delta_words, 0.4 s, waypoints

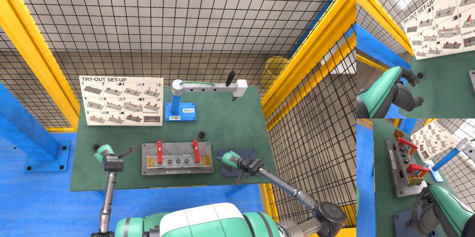R 345 1281 366, -1 100 1, -76 -1 65, 10, tips 18 29 107, 18 65 108, 7 44 65, -10 42 58, -22 41 53. L -223 1167 362, 0 100 0, 62 1 -79, 33, tips 15 -23 125, 23 -71 125, 6 -71 126, -10 -40 66, -21 -39 59. Base. Camera 1336, 7 89 44, 100 -8 0

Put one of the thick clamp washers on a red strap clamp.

R left 107 up 66 away 61 ccw 10 close 10t500503498i500497499m500500500r500500500l500500500 L away 1t500500500r500500499l500500500 B500500500
